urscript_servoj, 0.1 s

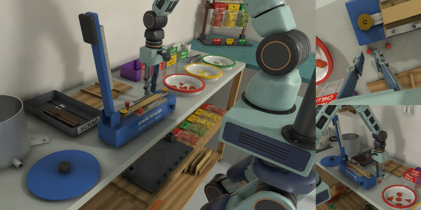R joints 9 35 1 112 0 33 -5, 480 -63 836, 0 0 -100, 5 100 0, 28. Torso joints 344. Base. Camera -65 735 1307, 47 -74 -49, -82 -57 7
servoj([0.1509, 0.6163, 0.0114, 1.9544, -0.0034, 0.5707, -0.0863])
rq_move(203)
set_torso([0.344])
set_base([0.000, 0.000, 0.0000])

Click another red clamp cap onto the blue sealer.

servoj([0.1466, 0.6217, 0.0098, 1.9580, -0.0044, 0.5587, -0.0825])
set_base([0.000, 0.000, -0.0001])
